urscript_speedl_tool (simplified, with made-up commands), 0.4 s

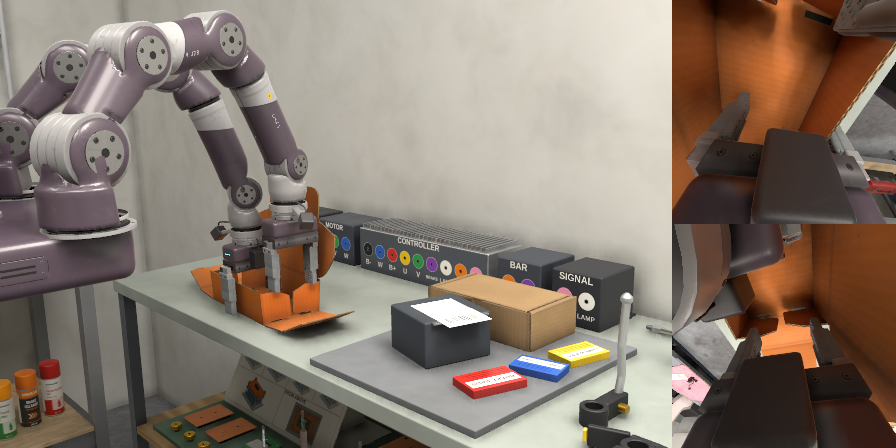R -96 390 1351, 1 100 0, 82 -1 57, 71. L -182 450 1419, 2 100 1, -78 2 -63, 93. Base. Camera 464, -1 21 98, 100 3 0

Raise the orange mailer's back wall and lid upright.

right: speedl(in_tool([0.000, 0.004, 0.007, 0.00, 0.00, 0.00]), a=5)
right: rq_move(77)
left: speedl(in_tool([-0.067, -0.014, -0.199, 0.00, 0.00, 0.00]), a=5)
left: rq_move(3)
set_base([0.000, 0.000, 0.000])
